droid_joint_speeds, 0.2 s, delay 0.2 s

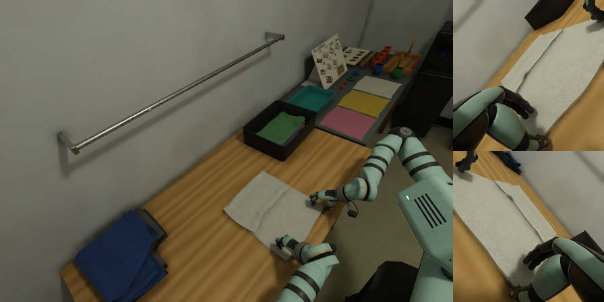R joints 112 74 -82 141 80 -90 117, 500 -123 806, 7 1 -100, 98 17 7, 38, tips 12 14 104, 18 65 106, 3 65 105. L joints 101 72 -70 140 83 -97 116, 504 122 807, 7 -1 -100, -98 17 -7, 38, tips 13 -14 105, 18 -65 106, 3 -65 106. Torso joints 70. Base. Camera 378 482 1644, 54 -50 -68, -74 -67 -9

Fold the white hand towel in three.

[-0.06, -0.03, -0.03, 0.02, -0.10, -0.01, 0.05, 0.53, 0.000, 0.000, 0.000, 0.000, 0.000, 0.000, 0.000, 0.000, 0.000, -0.07, -0.03, -0.03, 0.00, -0.11, 0.01, 0.02, 0.53, 0.000, 0.000, 0.000, 0.000, 0.000, 0.000, 0.000, 0.000, 0.000, 0.000, 0.000, 0.000, 0.00]
